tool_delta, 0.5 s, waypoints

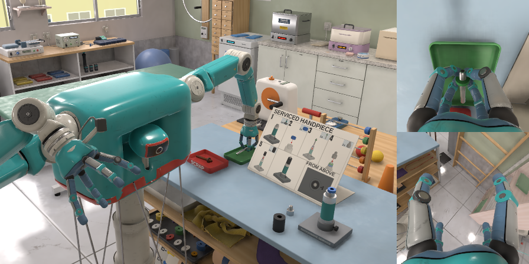R -173 422 685, 71 64 -29, -59 31 -74, 126, tips 0 -73 123, 72 0 123, 0 72 123, -72 0 123. L 240 836 1765, -2 100 4, 100 2 -4, 7, tips 0 10 122, 10 0 121, 0 -11 122, -10 0 122. Base. Camera 869, 0 39 92, 100 0 0

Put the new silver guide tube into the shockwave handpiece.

R500500500m500500500 L503498454500500500493t500483489i481500487m500525483r524500483 B500500500
